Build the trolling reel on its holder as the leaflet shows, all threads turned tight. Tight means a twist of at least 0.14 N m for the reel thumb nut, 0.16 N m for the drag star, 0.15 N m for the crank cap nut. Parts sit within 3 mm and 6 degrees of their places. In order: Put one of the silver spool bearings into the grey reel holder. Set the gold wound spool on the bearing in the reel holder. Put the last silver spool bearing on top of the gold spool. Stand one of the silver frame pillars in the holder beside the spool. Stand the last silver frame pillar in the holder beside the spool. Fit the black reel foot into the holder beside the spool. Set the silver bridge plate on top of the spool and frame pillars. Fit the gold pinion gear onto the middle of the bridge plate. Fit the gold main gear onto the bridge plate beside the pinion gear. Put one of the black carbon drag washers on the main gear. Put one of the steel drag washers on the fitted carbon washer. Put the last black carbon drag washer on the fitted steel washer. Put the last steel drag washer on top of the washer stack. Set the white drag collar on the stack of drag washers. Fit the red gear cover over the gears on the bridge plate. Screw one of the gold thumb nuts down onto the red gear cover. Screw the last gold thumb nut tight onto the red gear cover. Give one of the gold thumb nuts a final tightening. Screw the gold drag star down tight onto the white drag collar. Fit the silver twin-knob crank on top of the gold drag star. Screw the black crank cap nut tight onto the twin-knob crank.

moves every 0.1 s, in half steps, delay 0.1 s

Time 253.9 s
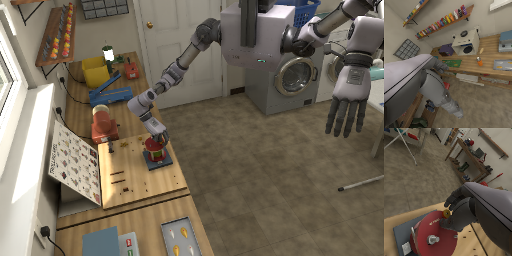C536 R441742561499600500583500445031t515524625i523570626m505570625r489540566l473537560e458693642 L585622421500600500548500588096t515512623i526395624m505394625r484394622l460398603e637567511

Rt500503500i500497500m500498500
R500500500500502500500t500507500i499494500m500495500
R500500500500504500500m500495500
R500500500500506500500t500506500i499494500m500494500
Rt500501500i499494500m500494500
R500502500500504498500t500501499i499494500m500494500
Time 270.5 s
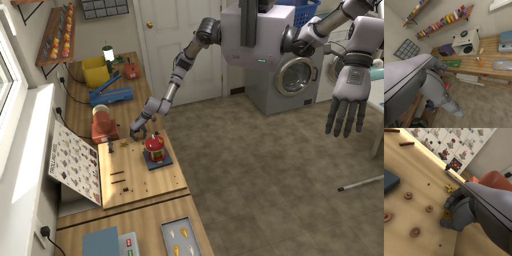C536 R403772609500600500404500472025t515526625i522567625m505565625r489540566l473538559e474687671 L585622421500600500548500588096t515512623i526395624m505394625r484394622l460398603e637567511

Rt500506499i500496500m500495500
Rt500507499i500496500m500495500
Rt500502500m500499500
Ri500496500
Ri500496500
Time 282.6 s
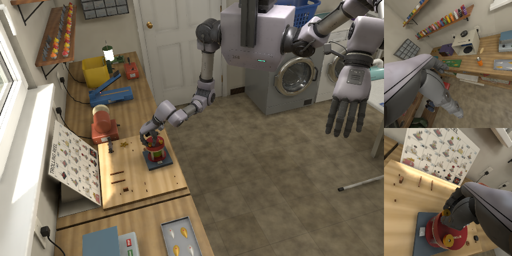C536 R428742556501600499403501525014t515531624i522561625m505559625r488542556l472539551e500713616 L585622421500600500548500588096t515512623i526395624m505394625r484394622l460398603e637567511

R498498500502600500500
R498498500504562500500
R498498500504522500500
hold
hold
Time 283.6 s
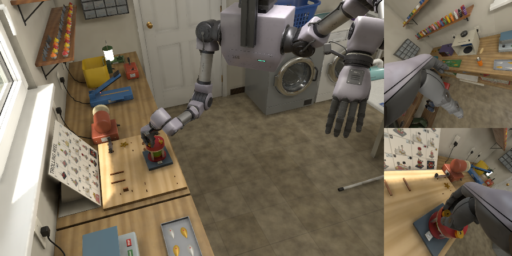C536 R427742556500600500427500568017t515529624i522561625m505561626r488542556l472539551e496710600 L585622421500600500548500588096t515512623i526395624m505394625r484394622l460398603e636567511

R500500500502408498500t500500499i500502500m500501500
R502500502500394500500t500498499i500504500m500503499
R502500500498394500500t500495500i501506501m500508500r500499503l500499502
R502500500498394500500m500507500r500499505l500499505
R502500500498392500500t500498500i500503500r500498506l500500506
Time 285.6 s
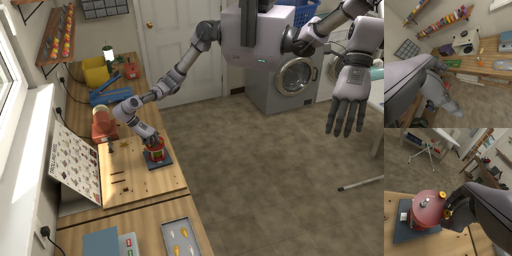C536 R428742556500600499597500475029t515525624i522569625m505569625r489540566l473537560e455695620 L585622421500600500548500588096t515512623i526395624m505394625r484394622l460398603e636567511

hold
R500500500500502500500t500501500i500498500m500498500
R500500500500504500500t500504500i500495500m500495500
R500500500502504500500i500495500m500495500
R500500498500504500500t500504500i500495500m500495500
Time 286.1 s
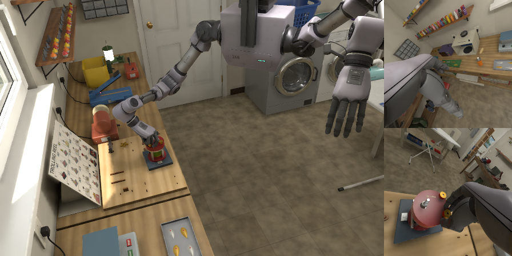C536 R428742556500600500597500474023t515527624i522565625m505566625r489540566l473537560e455695620 L585622421500600500548500588096t515512623i526395624m505394625r484394622l460398603e636567511

R500500498500506500500t500504500i500495500m500495500
R498500500500506500500i500495500m500495500
R500500500500508500500t500498500m500497500
R500500500500518500500t501507498i500496498m500497498r500500499l500500499
R498500500500552502500t501516495i499493497m500493496r500500497l500500497
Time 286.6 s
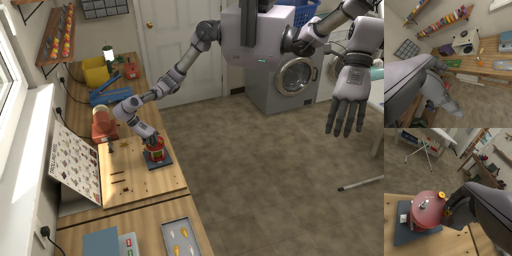C536 R428742556500600500595500468017t515529624i522561626m505561626r489540566l473537559e455695621 L585622421500600500548500588096t515512623i526395624m505394625r484394622l460398603e637567511

R498500500500588502500t502522493i499490496m500491495
R498500500500604500500t502517495i499490497r500500497l500500497
R498500500498610500500t502518494i499489496r500500497
R498500500498610500500l500500498
R498500500498606500500r500500497l500500498
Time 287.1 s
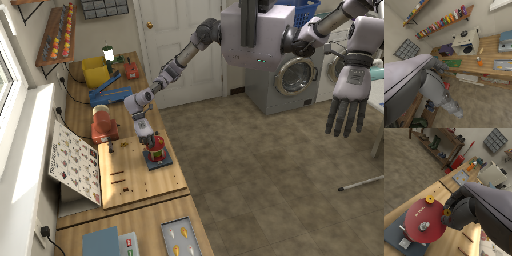C536 R428742556500600501538501408014t515532624i522561625m505561625r489540561l473537555e455690645 L585622421500600500548500588096t515512623i526395624m505394625r484394622l460398603e637567511

R500500498498608502500l500501498
R498500498498608502500r500501497l500501498
R498498498498608502500
R498498498500608502500
R496500498502606502500r500501499l500501499
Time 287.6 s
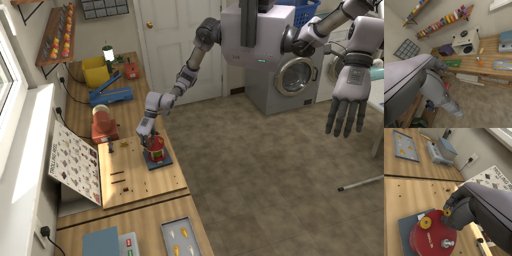C536 R428742556501600500442500418014t515532624i522561625m505560625r488541557l473538553e477702649 L585622421500600500548500588096t515512623i526395624m505394625r484394622l460398603e637567511

R496500500502610502500
R496498500502606502500
R496498500502608502500t501519493m500493497r500501499l500501499
R496498500502606502500
R496498500502608500500
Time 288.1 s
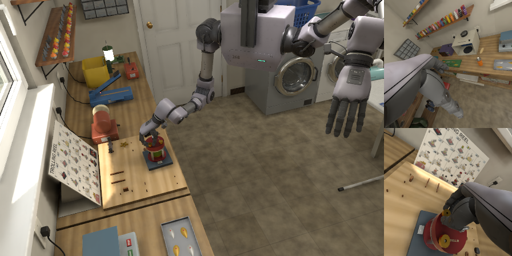C536 R428742556501600499400501506014t515531624i522560625m505559624r488543556l472540551e500713621 L585622421500600500548500588096t515512623i526395624m505394625r484394622l460398603e637567511

R496498502502608500500
R498498502504600500500
R498498502504560500500
R498498502502522500500
R498498502
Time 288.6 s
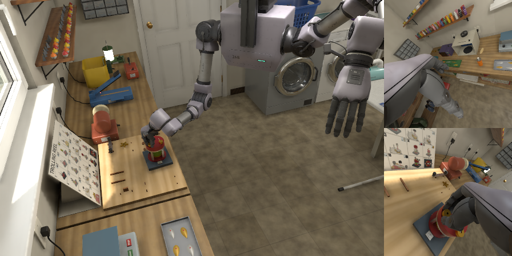C536 R428742556500600500433500575014t514531624i522560625m505560625r488543556l472540551e495710600 L585622421500600500548500588096t515512623i526395624m505394625r484394622l460398603e636567511

hold
hold
R498498500500496500500t502511497i500495498m500496498
R498498500500490500500t500501500i500499500m500499500
R498500500500482498500t500499500i500501500m500501500
R498500500500470498500
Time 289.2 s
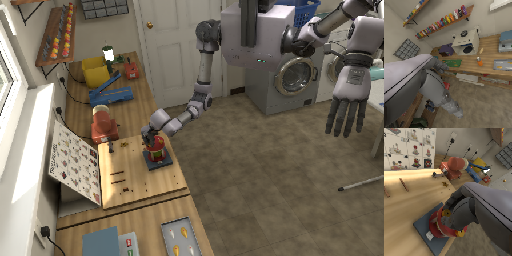C536 R428742556500600500432500573015t515530624i522561625m505560625r488543556l472540551e495710600 L585622421500600500548500588096t515512623i526395624m505394625r484394622l460398603e636567511

R500500500500440500500t500500499i500501500m500501500
R500500500500410500500i500502500m500501500
R502502500500396500500t500496500i500505500m500505500
R502500500500394500500t500495500i501506500m500507500r500498504l500498504
R502500502498394500500r500499505l500499504
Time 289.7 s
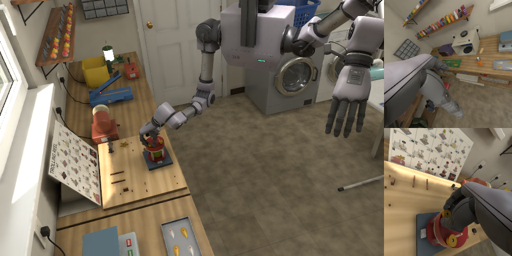C536 R427742555501600500402501518021t514527624i522563625m505563625r488543556l472540551e500713614 L585622421500600500548500588096t515512623i526395624m505394625r484394622l460398603e636567511

R500500502498392500500t500499500i500503500r500499505l500499505
R502500502498392500500r500499506l500499505
R502498500498392500500
R502498500498392498500r500499504
R502498500498394498500l500500501
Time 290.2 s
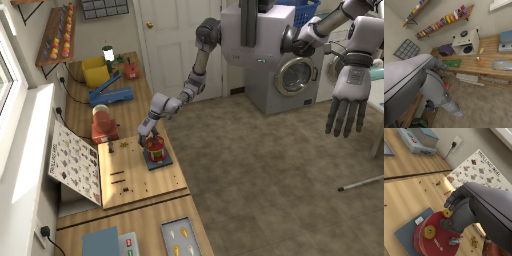C536 R428742556499600501432500427030t515524624i522568625m505569625r489540564l473538558e485707643 L585622421500600500548500588096t515512623i526395624m505394625r484394622l460398603e637567511

R500500502500394498500
R500500504500396496500
R498498502500396496500
R498498502500392498500
R500498500498394498500
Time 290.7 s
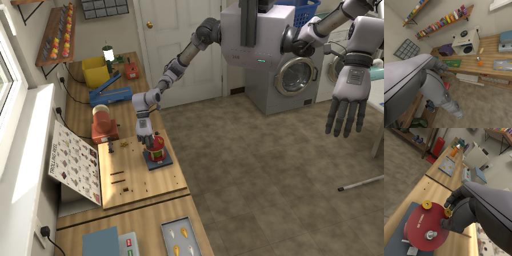C536 R428742556499600501525502403030t515524624i522569625m505569625r489540566l473538559e458690650 L585622421500600500548500588096t515512623i526395624m505394625r484394622l460398603e636567511

R500498500500394496500
R500498500502394496500
R500498500502402498500
R502496500500436498500
R502498500502478498500
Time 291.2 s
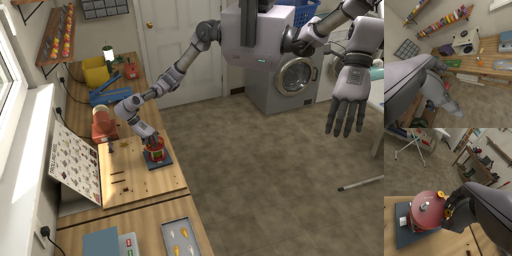C536 R428742557499600499594501466030t515524624i522569625m505569625r489540566l473538559e455694623 L585622421500600500548500588096t515512623i526395624m505394625r484394622l460398603e636567511

R500500502
hold
Rm500499500
R500500500t500503500i500497500m500496500
R500500498500504500500
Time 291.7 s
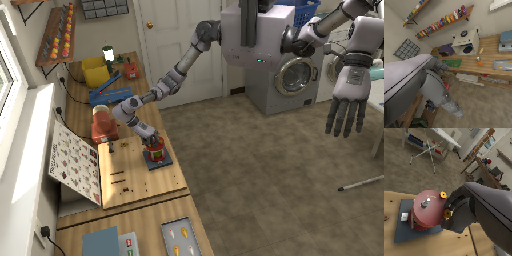C536 R428742556500600500597500475029t515524624i522569625m505568625r489540566l473538559e455695620 L585622421500600500548500588096t515512623i526395624m505394625r484394622l460398603e636567511

Rt500503500i500496500m500496500
R500500500500504500500t500503500i500496500m500496500
R500500500500506500500i500496500m500496500
R498500500500506500500t500502500i500496500m500496500
R500500500500508500500t500503500i500496500m500495500
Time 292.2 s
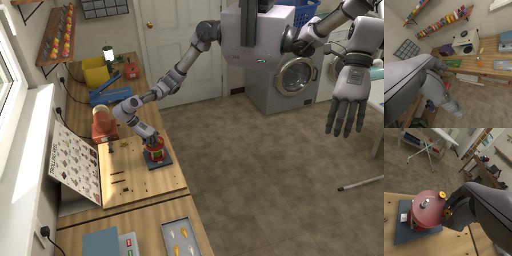C536 R428742556500600500596500471018t515529624i522562625m505562625r489540566l473538559e455695620 L585622421500600500548500588096t515512623i526395624m505394625r484394622l460398603e637567511

R500500500500518500500t500503501i500501500m500501500
R498500500500552502500t501502500i500499500m500498499
R498502500500588502500t502510497i500495498m500494497r500500498l500500498
R500502502500604500500t502517495i499489497m500490496r500500497
R500500500498608500500t502518494i499488496m500489495r500500497l500500497
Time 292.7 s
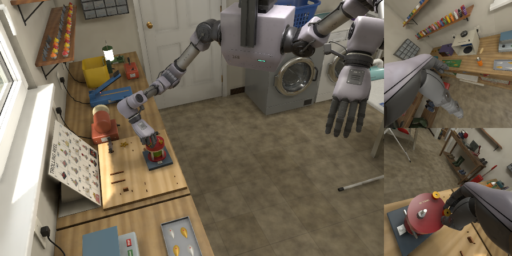C536 R428742556499600501571501430015t515532624i522562625m505561625r489540565l473538558e454693633 L585622421500600500548500588096t515512623i526395624m505394625r484394622l460398603e637567511

R500500500498608500500t502518494i499488496m500488495r500500497
R498500500498608500500r500500497l500500498
R498500498498606502500r500500497l500500498
R498500498498606502500m500490496r500500497l500500498
R498498498498608502500
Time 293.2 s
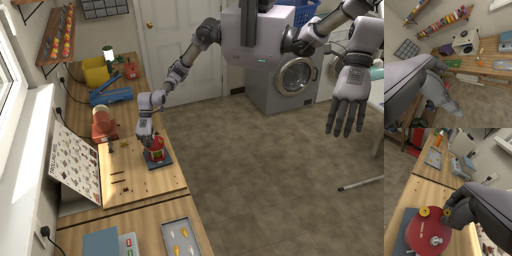C536 R428742556501600501479501402013t515532624i522561625m505559625r489540560l473538555e465694652 L585622421500600500548500588096t515512623i526395624m505394625r484394622l460398603e637567511

R498498500500608502500r500501498l500501498
R496500500502606502500
R496500500502606502500
R496498500502606502500t501519493r500501498l500501498
R496500500502606502500
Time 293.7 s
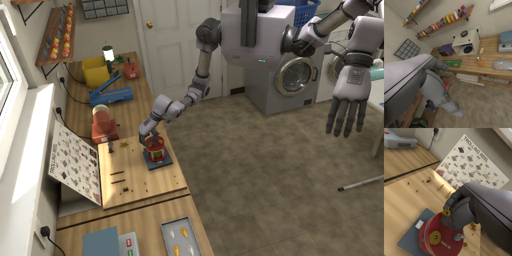C536 R428742556501600499406501466014t515531624i522560625m505559625r488541557l473539552e494711633 L585622421500600500548500588096t515512623i526395624m505394625r484394622l460398603e637567511

R498500500502608502500
R498498502502606502500t502520493i499491497m500492496r500501500l500501500
R498498502502608500500
R498498502502598500500
R498498502502564500500
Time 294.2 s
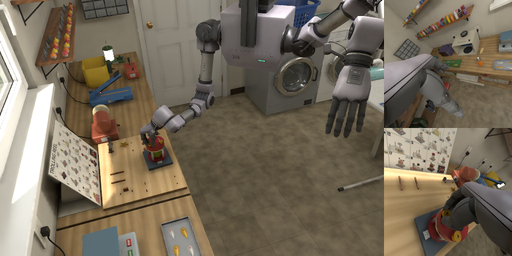C536 R428742556500600499421501561014t514531624i522560625m505559625r488542556l472540551e498711606 L585622421500600500548500588096t515512623i526395624m505394625r484394622l460398603e636567511

R498498502502524500500
hold
hold
R498498500500494500500t503515495i499493497m500493497
R498498500500488500500t501505499i500498499m500498499
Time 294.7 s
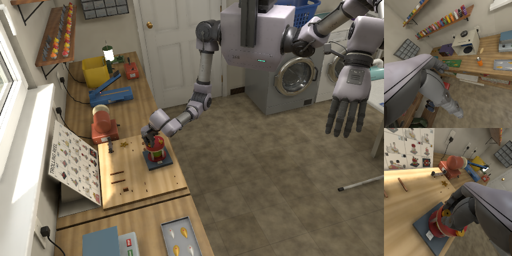C536 R428742556500600500434500575014t514531624i522560625m505559625r488543556l472540551e495710599 L585622421500600500548500588096t515512623i526395624m505394625r484394622l460398603e637567511

R498498500500482500500t500499500i500501500m500501500
R498500500500470500500
R498500498500440500500i500501500m500501500
R500500500500410500500t500500499i500501500m500501500
R502500502498394500500t499498500i500503500m500503500
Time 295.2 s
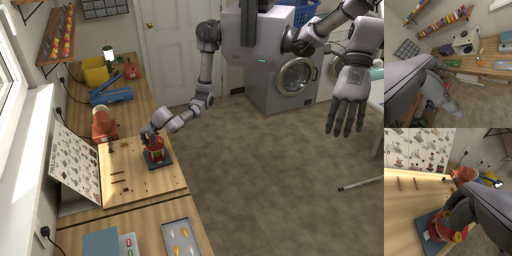C536 R427742555501600501412500547018t514528624i522561625m505561625r488543556l472540551e498711604 L585622421500600500548500588096t515512623i526395624m505394625r484394622l460398603e636567511

R502500502498392500500t500495500i501507500m500508500r500499503l500499502
R500500500498394500500t500495500m500507500r500499505l500499504
R502500500498394500500t501498500r500499505l500499504
R502500502498394500500t501501500r500499505l500499504
R502500500498392500500r500499505l500499504
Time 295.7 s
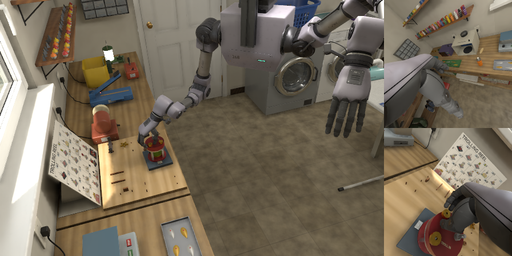C536 R428742556500600501413500451030t514523624i522568625m505569625r488541561l473539555e495711631 L585622421500600500548500588096t515512623i526395624m505394625r484394622l460398603e636567511

R502498500498392498500l500499503
R502498502500392498500l500499502
R502498502500392498500
R500498502498392496500
R498498502498392496500
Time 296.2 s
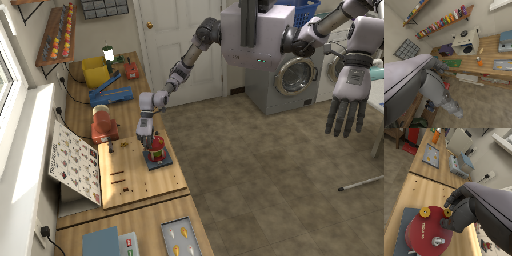C536 R428742556499600502495501400029t515525624i522568625m505569625r489540566l473538559e468696652 L585622421500600500548500588096t515512623i526395624m505394625r484394622l460398603e636567511

R498498502500394498500
R500498500500392498500
R502498500500392496500
R502498500500392496500
R500498500500398498500
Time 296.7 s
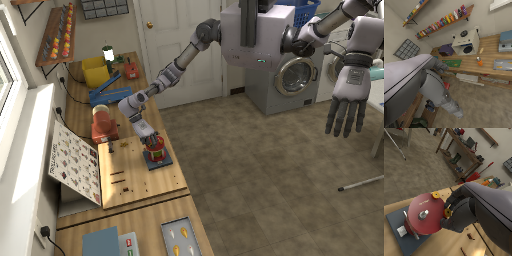C536 R428742557499600500581501441029t515525624i522569625m505569625r489540566l473538559e454692636 L585622421500600500548500588096t515512623i526395624m505394625r484394622l460398603e636567511

R500498500502438498500
hold
R500498500502496500500
hold
Rm500498500
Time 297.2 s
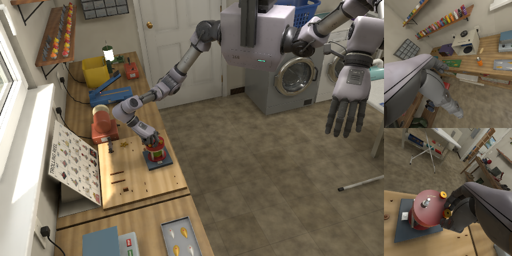C536 R428742556500600500597500476029t515525624i522569625m505569625r489540566l473538559e455695620 L585622421500600500548500588096t515512623i526395624m505394625r484394622l460398603e636567511

R500502500500502500500t500504500i500497500m500495500
R500502500500504500500m500495500
R500500500500504500500i500497500m500495500
R500500500500504500500t500503500i500497500m500495500
R500500500500506500500t500503500i500497500m500495500
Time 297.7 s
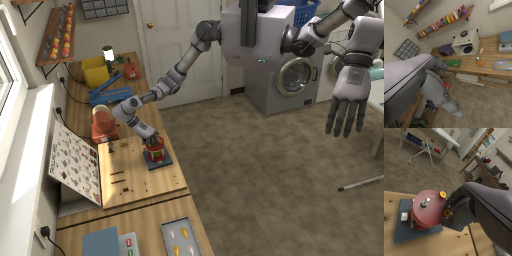C536 R428742556500600500596500473021t515529624i522565625m505563625r489540566l473538559e455695620 L585622421500600500548500588096t515512623i526395624m505394625r484394622l460398603e637567511

R500500500500506500500t500503501i500497501m500500499
R500500500500508500500t500498500i500497500m500501499
R500500500500518500500t500498500i500495500
R500500500500554500500t500502500i500499500
R498500500500588500500t501511498i500496499m500496499r500500499l500500499
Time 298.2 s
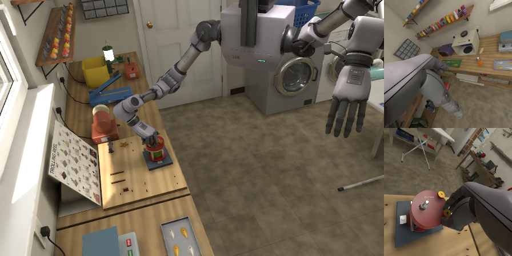C536 R428742556500600500592500460019t515528624i522561626m505563625r489540566l473538559e455694623 L585622421500600500548500588096t515512623i526395624m505394625r484394622l460398603e637567511

R498500500500604500500t502518495i499492497m500493497r500500497l500500498
R500500498498608500500t502521493i499488496m500489496l500500497
R500500498498610502500r500500497
R498500498498606502500r500500497l500500498
R498500498498606502500l500500498
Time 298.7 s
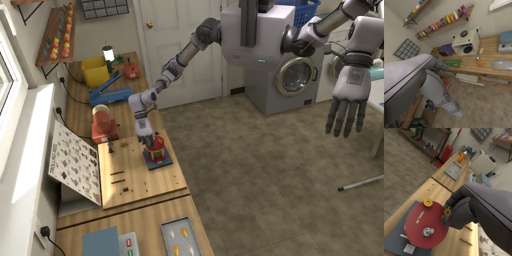C536 R428742556500600501519501402014t515533624i522561626m505562625r489540562l473538556e458690649 L585622421500600500548500588096t515512623i526395624m505394625r484394622l460398603e637567511

R496500498498608502500r500500497l500500498
R496498498498608502500
R496498498500610502500r500501497l500501498
R496500498502606502500
R496500498502608502500
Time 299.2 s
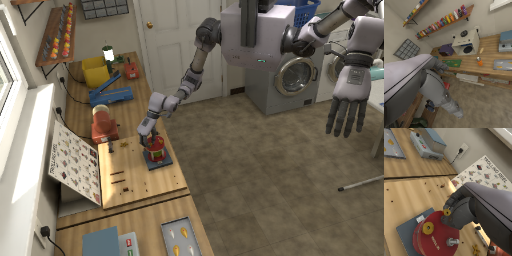C536 R428742556501600500427500432014t515532624i522561625m505560625r488541558l473538553e483706645 L585622421500600500548500588096t515512623i526395624m505394625r484394622l460398603e637567511

R496498500502608502500t501521492m500492496r500501499l500501499
R494498501502606502500
R494500501502606500500
R496498502502608500500i499490496m500493497r500501499l500501499
R496498502504608500500
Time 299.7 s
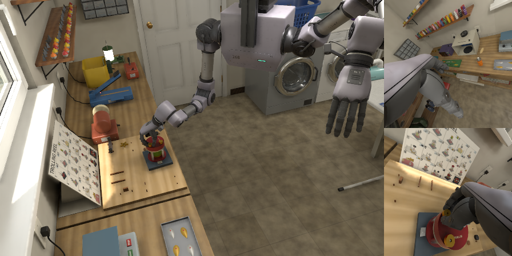C536 R428742556501600498403501526014t515531624i522560625m505560624r488542556l472539552e500713616 L585622421500600500548500588096t515512623i526395624m505394625r484394622l460398603e637567511

R496498502504600500500
R498498502504564500500
hold
R498498504502504500500i499492497
hold
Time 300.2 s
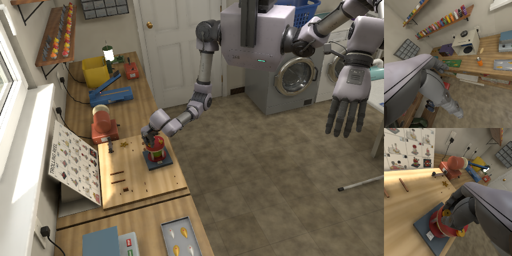C536 R427742556500600499434500575014t514531624i522560625m505560625r488543555l472540551e495710599 L585622421500600500548500588096t515512623i526395624m505394625r484394622l460398603e636567511

R498498502502500498500
hold
Rt502517495i500494498m500494497
R498498502502496500500t501506498i500498499m500498499
R498498502502490500500t500499500i500501500m500501500
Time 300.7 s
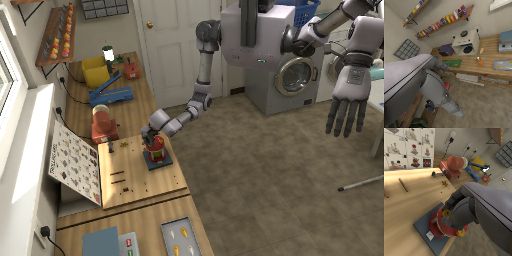C536 R427742556500600500434500575015t514531624i522560625m505560625r488543555l472540551e495710599 L585622421500600500548500588096t515512623i526395624m505394625r484394622l460398603e636567511

R498498502500482498500
R498500500500470498500i500501500m500501500
R500502500500440498500t500501500i500501500m500501500
R502502500500410498500t500499499i500503500m500503500
R502502502500396500500t500495499i501507500m500506500r500499503l500499502
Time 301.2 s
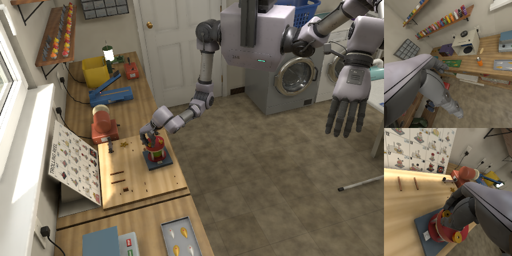C536 R427742556501600500411501546019t514528625i522562625m505562625r488543555l472540551e498711605 L585622421500600500548500588096t515512623i526395624m505394625r484394622l460398603e636567511

R502500500500394500500m500506500r500497506l501498505
R502500500500392500500t501498500r500497507l501498506
R502500500498394500500r500499506l500499505
R502500500498390500500r500500504l500500503
R502500502498392498500t500501500r500500503l500500502
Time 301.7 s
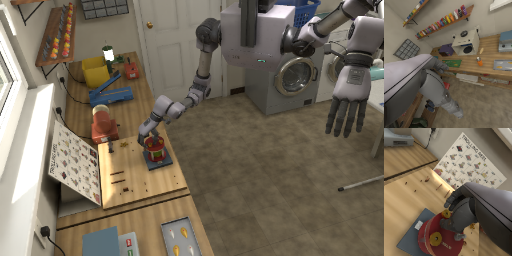C536 R428742556500600501413500451030t515524624i522568625m505569625r489540564l473538558e495711631 L585622421500600500548500588096t515512623i526395624m505394625r484394622l460398603e636567511

R502500500500394498500
R502498502500392498500
R502498502498392498500
R500500502498394498500
R500500502500392496500
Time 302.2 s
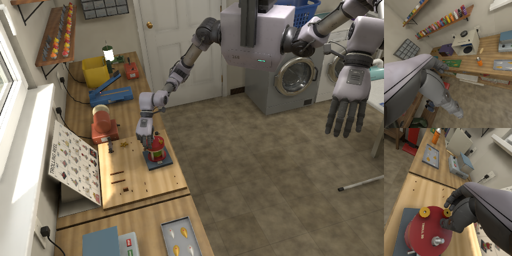C536 R428742556499600501494501400029t515525624i522568625m505569625r489540566l473538559e467695652 L585622421500600500548500588096t515512623i526395624m505394625r484394622l460398603e636567511

R498498502500392496500
R498498502500392498500
R500498500500394498500t500501500
R502498500500392496500t501507499i500497500m500497500r500500499l500500499
R502498500500398496500t501509498m500496499r500500497l500500498
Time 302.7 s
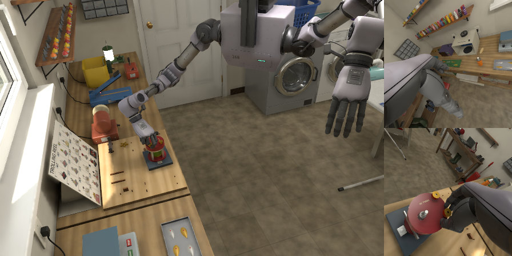C536 R428742557498600500581501441028t515526624i522568625m505568625r489540566l473538559e454692636 L585622421500600500548500588096t515512623i526395624m505394625r484394622l460398603e636567511

R502498500502438498500t501509498i500496499m500496499l500500497
R502498500502476500500t499494502i500503501m500503501r500500501l500500501
R500498500502494500500t499492502i500504501r500500503
hold
Rt500498500r500500501l500500501
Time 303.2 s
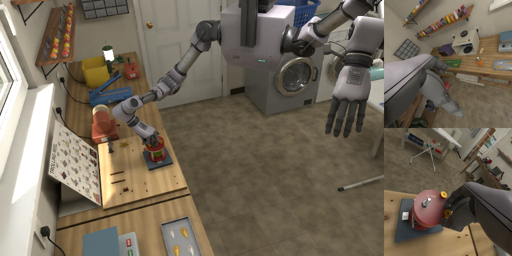C536 R428742557499600500597501476028t515525625i522569626m505568625r489540566l473538559e455695620 L585622421500600500548500588096t515512623i526395624m505394625r484394622l460398603e636567511

Rt500504500i500497500m500498500
R502500500500502500500t500507500i499494500m500495500
R502500498500504500500m500495500
R500500498500504500500t500505500i499494500m500495500
R500500500500504500500t500501500i499494500m500495500
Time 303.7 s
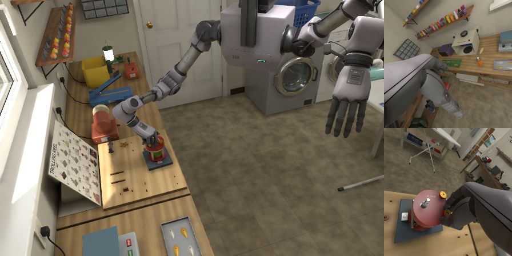C536 R428742556499600500597501474019t515530625i522563626m505564625r489540566l473538559e455695620 L585622421500600500548500588096t515512623i526395624m505394625r484394622l460398603e636567511

R500500500500506500500i500496500m500495500
R500500500500506500500t500506498i500497499m500498499
R498500500500508500500t501515495i500494497m500496497r500500498l500500498
R498500500500518500500t502522492i499490496m500492495r500500497
R500500498500554500500t503523492i499488496m500490495r500500497l500500497
